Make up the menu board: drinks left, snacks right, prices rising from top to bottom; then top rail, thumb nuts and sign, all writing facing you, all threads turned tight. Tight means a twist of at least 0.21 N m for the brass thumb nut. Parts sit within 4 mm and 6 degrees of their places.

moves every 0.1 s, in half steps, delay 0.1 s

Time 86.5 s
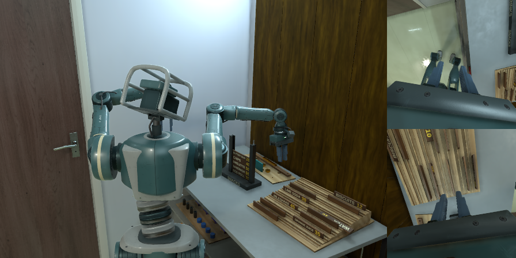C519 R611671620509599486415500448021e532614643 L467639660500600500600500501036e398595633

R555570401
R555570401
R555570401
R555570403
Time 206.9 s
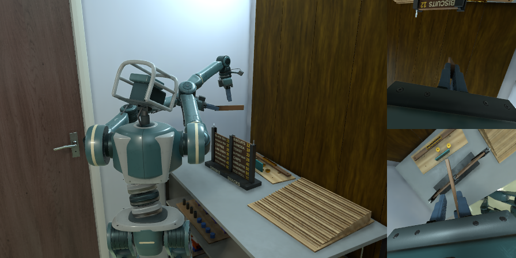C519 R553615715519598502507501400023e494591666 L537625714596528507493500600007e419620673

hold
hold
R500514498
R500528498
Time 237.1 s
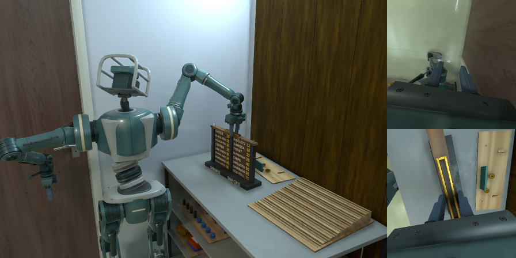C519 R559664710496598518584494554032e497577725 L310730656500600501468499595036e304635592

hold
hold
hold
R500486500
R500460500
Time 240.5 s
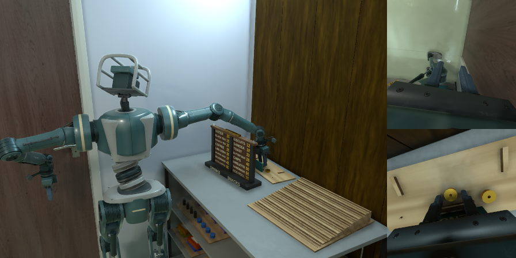C519 R609723737516598507539500408042e533636728 L310730656500600501468499595036e304635592

hold
hold
R500500500500500500460
R500500500500500500460
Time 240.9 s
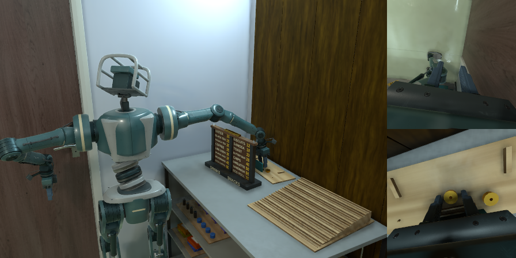C519 R609725737517598507539500408042e533637727 L310730656500600501468499595036e304635592

R500500500500500500460
hold
hold
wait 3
R500480500
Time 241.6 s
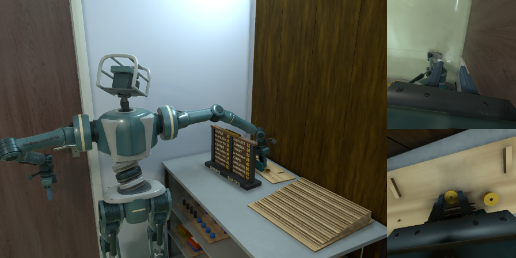C519 R609725737517598507539500408029e533637727 L310730656500600501468499595036e304635592

R500458500
R498440500
R496426501500496500500
R486404503498482500500
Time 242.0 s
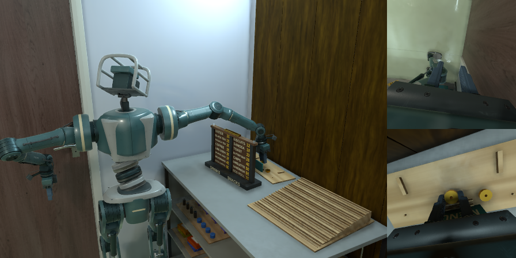C519 R609715737516598507539500408029e530629730 L310730656500600501468499595036e304635592

R473386506498464500500
R455382507500442500500
R442388508500424500500
R435388509500414500500
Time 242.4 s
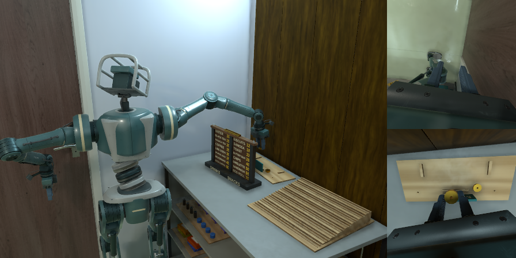C519 R603693738514598510562499422029e523617735 L310730656500600501468499595036e304635592

R433390510498412500500
R430396508498412500500
R426400509498412500500
R418418507498414502500
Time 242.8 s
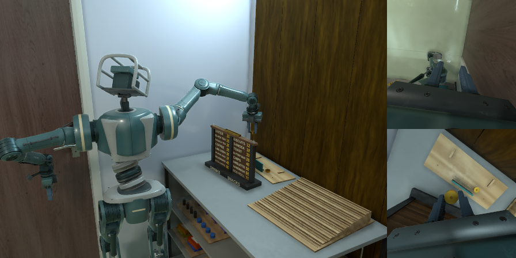C519 R586666740504598517599499484029e509595735 L310730656500600501468499595036e304635592

R411440506498418502500
R413464506498426500500
R415482505498434500500
R415494505498440500500
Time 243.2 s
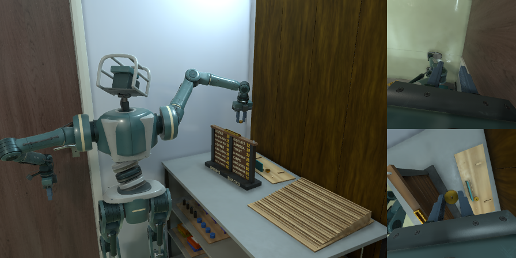C519 R570654741495599516593499536029e499586733 L310730656500600501468499595036e304635592

R413502504498442502500
R413504504498442502500
R415504503500444500500
R429502502500452500500
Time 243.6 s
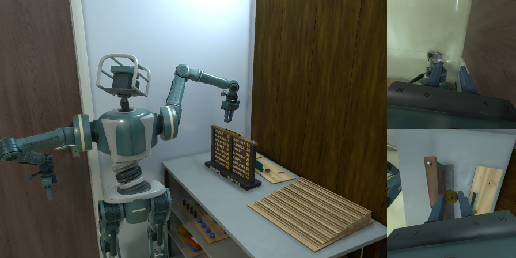C519 R549654743487599511564500577029e482577731 L310730656500600501468499595036e304635592

R445502501498464500500
R471502500498480502500
hold
hold
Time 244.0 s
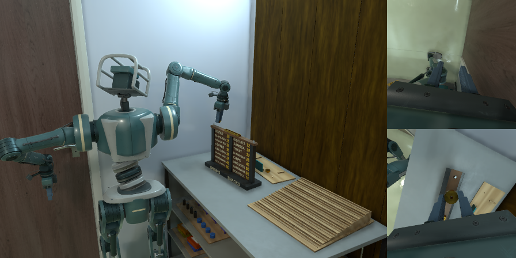C519 R539654743485599507545500589029e476576730 L310730656500600501468499595036e304635592

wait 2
R500498502
hold
R498500502
hold
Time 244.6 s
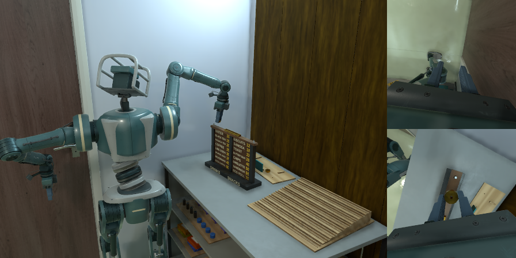C519 R539654743485599507545500589029e477576730 L310730656500600501468499595036e304635592

R500500500
hold
R494500509
R479498529
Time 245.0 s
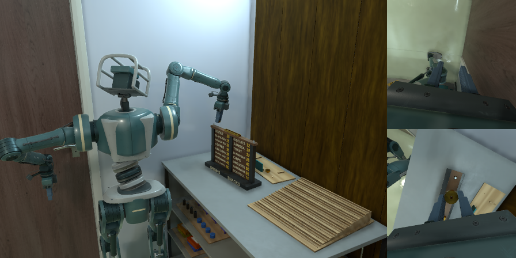C519 R539654743485599508545500589029e476576730 L310730656500600501468499595036e304635592

R471500537
R474508532
R484512522
hold
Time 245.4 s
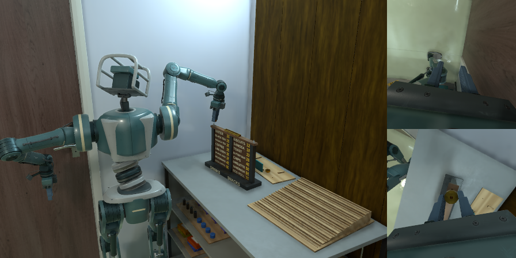C519 R533655750485599507545500589029e472577732 L310730656500600501468499595036e304635592

hold
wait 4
R500500498
hold
hold
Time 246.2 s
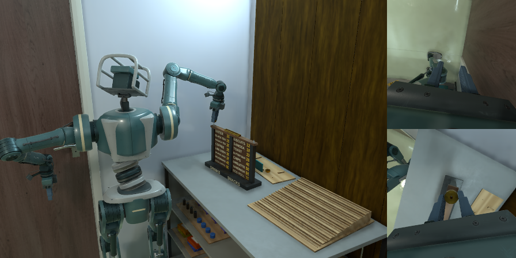C519 R533656751485599508545500589029e472577732 L310730656500600501468499595036e304635592

hold
R500502502
R500506502
R500510502
R500512500
R500508500
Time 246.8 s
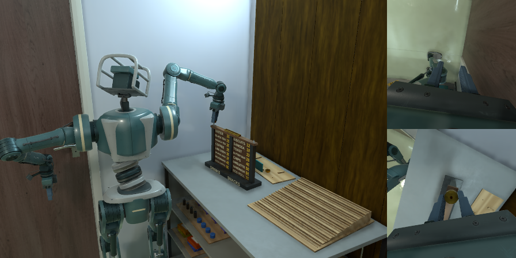C519 R533657751485599508545500589029e472578733 L310730656500600501468499595036e304635592

hold
hold
hold
R500506500
R500510500502500500517
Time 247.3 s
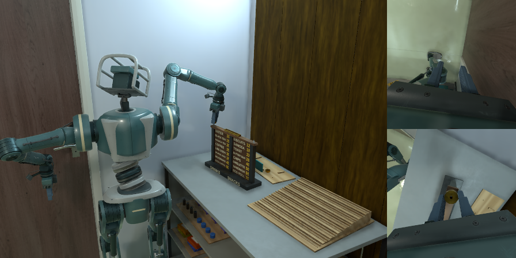C519 R533658751485599507545500589029e472578733 L310730656500600501468499595036e304635592

R500508500e497508507
Re495506507
hold
R500500500498500498500
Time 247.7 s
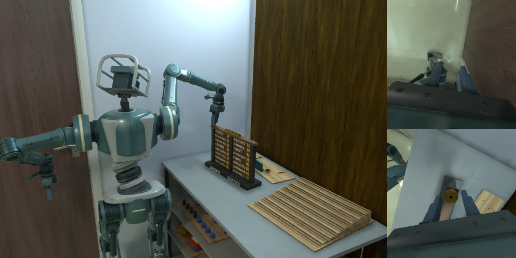C519 R533660751485598508545499589046e472579734 L310730656500600501468499595036e304635592

R500500500494496489500
R500498502492492481500
R498500500492486479500
R500502500492484481500
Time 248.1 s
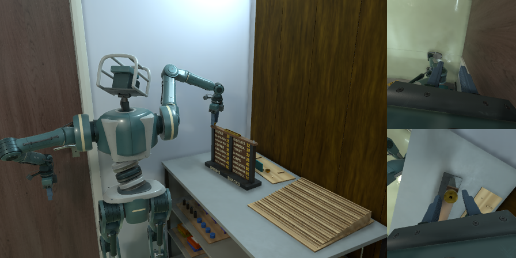C519 R533659751492600504542499591046e468580735 L310730656500600501468499595036e304635592

R500502500496490489500
hold
hold
R502500500500500500460
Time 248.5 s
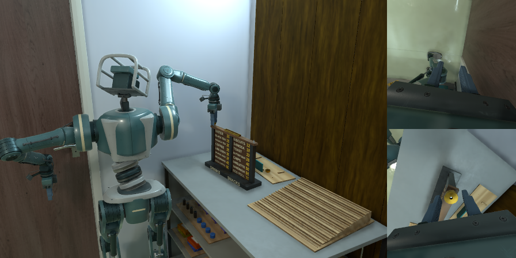C519 R533660751501600500535499594046e462582736 L310730656500600501468499595036e304635592

R500500500500500500460
R500500500500500500460
hold
hold
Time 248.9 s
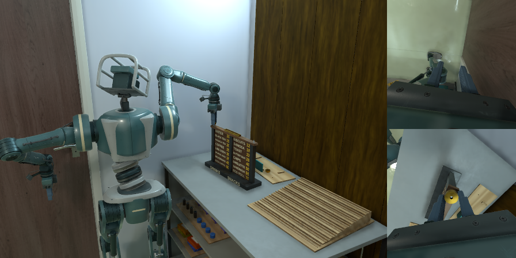C519 R533660751501600500535500594029e462582736 L310730656500600501468499595036e304635592

hold
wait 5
R500500502500548500500
R500500502500594500500
R500500502500608500500
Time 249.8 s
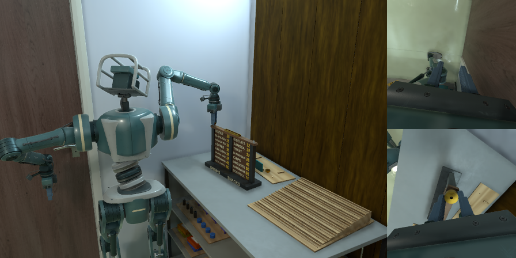C519 R533660751501600500548500587029e462583737 L310730656500600501468499595036e304635592

R500500502500612500500
R500500502500614500500
R500500502500612500500
R500500502500612500500
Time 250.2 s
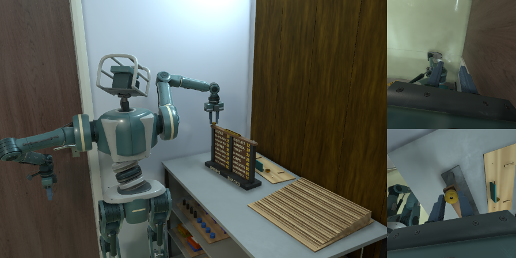C519 R533660751501600500597500523029e459592744 L310730656500600501468499595036e304635592

R501500504500610500500
R501500504502612500500
R501500504502614500500
R502500502500614500500
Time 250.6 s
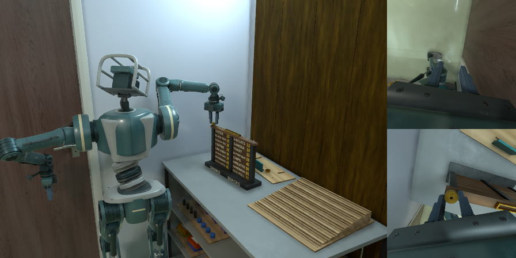C519 R533660751500600500575499433029e457603750 L310730656500600501468499595036e304635592

R502500502500612500500
R502500502500612500500
R502500502500612498500
R500500502500612498500
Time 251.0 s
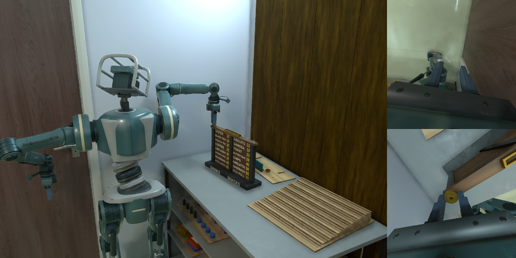C519 R533660751500600499509499400029e457609752 L310730656500600501468499595036e304635592

R500500502500612500500
R502500502500610500500
R502500502500612500500
R500500502500612500500e503520505
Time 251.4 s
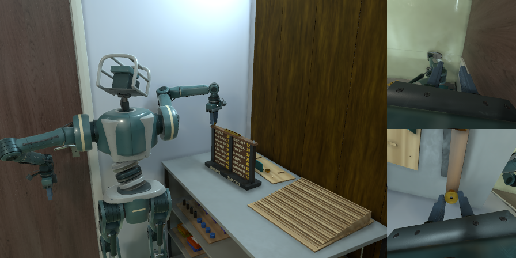C519 R533660751500600499432500427029e458616755 L310730656500600501468499595036e304635592

R500500502500612500500e498496498
R500500502500612500500
R500500500500612500500e500494498
R500500500500612500500e498494498
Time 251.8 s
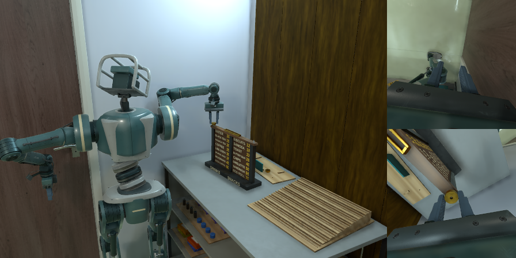C519 R533660751500600500400500503029e458618755 L310730656500600501468499595036e304635592

R500500500500612500500
R500502502500612500500
R500502502500604500500
R500500502500564500500
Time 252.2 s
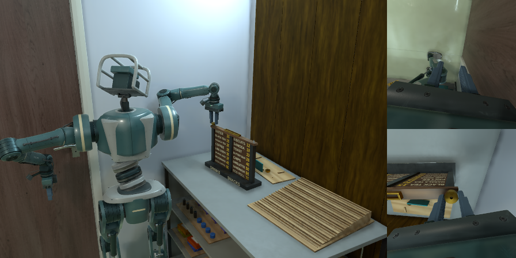C519 R533660751500600500437500578029e459620756 L310730656500600501468499595036e304635592

hold
R500500502500502500500
hold
R500500502500500500510
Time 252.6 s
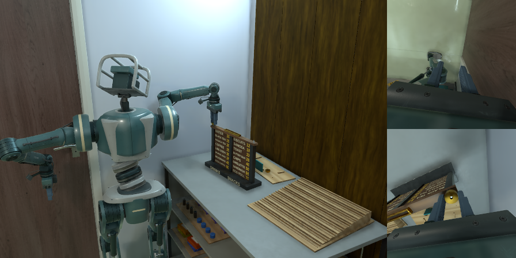C519 R533660751500600499461500592029e459622756 L310730656500600501468499595036e304635592

R500500502500498500508
R500500500500488500500
R500500498500450500500e490460490
R500500498500408500500e489440484
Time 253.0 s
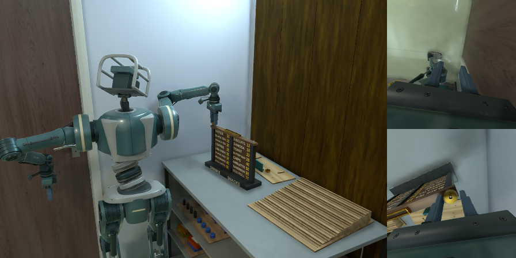C519 R533660751500600500458500591037e459622756 L310730656500600501468499595036e304635592

R498500500500390500500
R500502500500384500500
R500502500500384500500e496468489
R500500498500384500500
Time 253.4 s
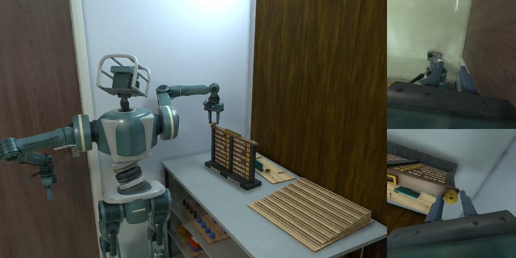C519 R533660751500600500406500535037e458612753 L310730656500600501468499595036e304635592

R500498500500384500500
R500500500500384498500
R500500500500384498500
R500500500500384500500
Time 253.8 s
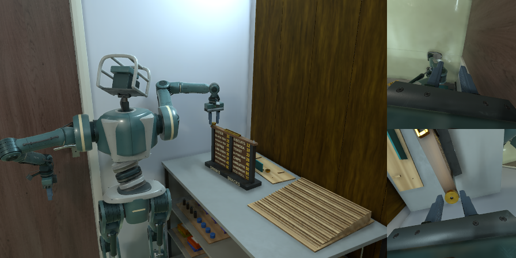C519 R533660751500600499414500450037e457605750 L310730656500600501468499595036e304635592

R500500500500382500500
R500502500500384500500
R500500500500384500500
R502500500500384500500
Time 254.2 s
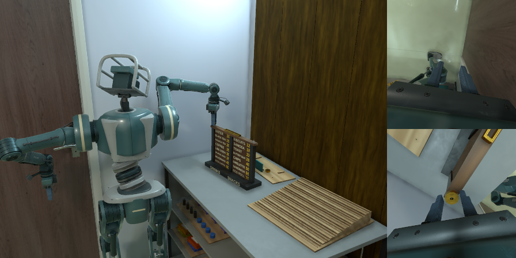C519 R533660751500600500485500401037e458597747 L310730656500600501468499595036e304635592

R500500500500384500500e510456471
R500500500500384500500
R500500500500384500500
R500502500500386500500
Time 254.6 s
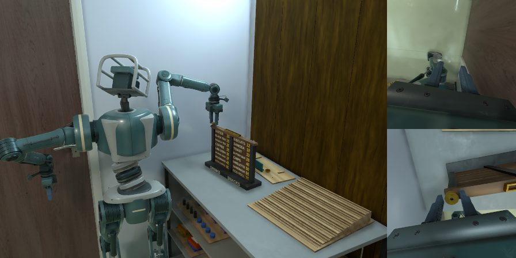C519 R533661751500600500568500426037e460588741 L310730656500600501468499595036e304635592

R500502500500386500500e521454463
R502500498500384500500
R502500498500384500500
R500500500500384500500
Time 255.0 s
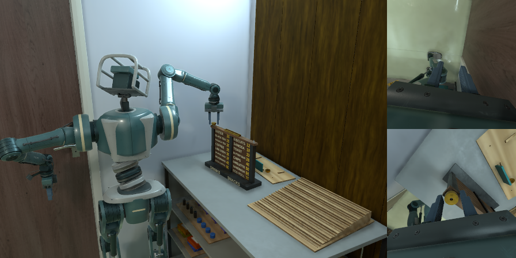C519 R533661751500600500600500506037e465578733 L310730656500600501468499595036e304635592

R500500500500384500500
R500500500500386500500
R500500500500386500500
R500500500500394500479
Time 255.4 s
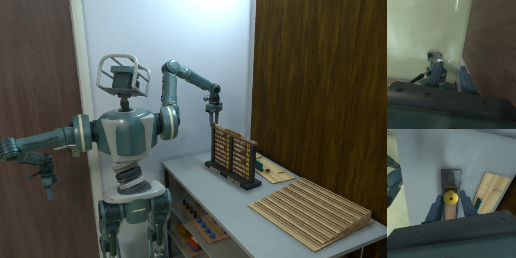C519 R533661751501600500558500581037e472571724 L310730656500600501468499595036e304635592

R500502500500436500500
R500500500500490500500
R500500500500548500500
R500500500500594500500
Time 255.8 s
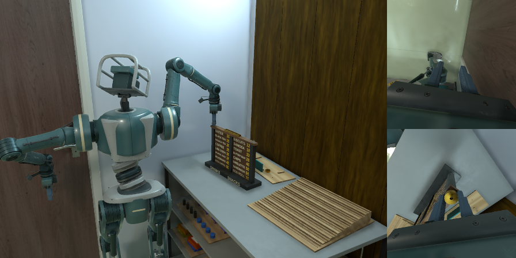C519 R533661751501600500514500599027e478567718 L310730656500600501468499595036e304635592

R500500500500614500500
R500500500500618500500
R500500502500614500500
R500500502500614500500
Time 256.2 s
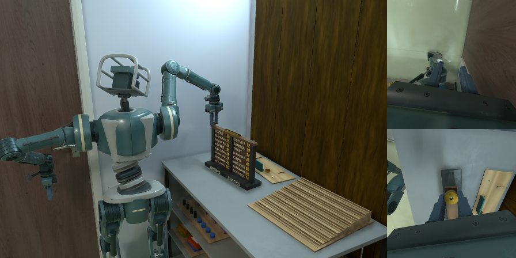C519 R533661751500600500586500551027e467575730 L310730656500600501468499595036e304635592

R500500502500616500500
R500500502500614500500
R500500502500616500500
R502500502500614500500e482540532
